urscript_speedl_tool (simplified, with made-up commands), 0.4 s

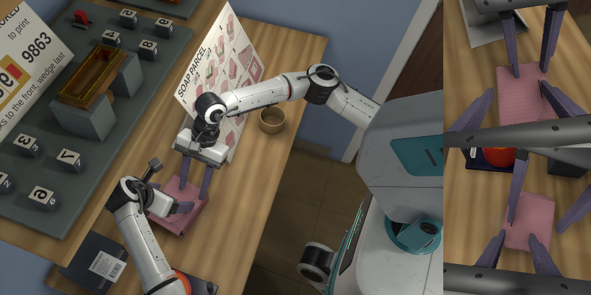R -85 919 461, -21 91 -37, -89 -3 45, 50. L -138 920 440, 29 87 40, 86 -5 -52, 102. Base. Camera 980, -1 84 55, 100 1 0

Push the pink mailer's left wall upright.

right: speedl(in_tool([0.000, 0.000, 0.000, 0.00, 0.00, 0.00]), a=5)
right: rq_move(155)
left: speedl(in_tool([-0.098, 0.017, -0.076, 0.04, 0.16, 0.03]), a=5)
left: rq_move(106)
set_base([0.000, 0.000, 0.000])
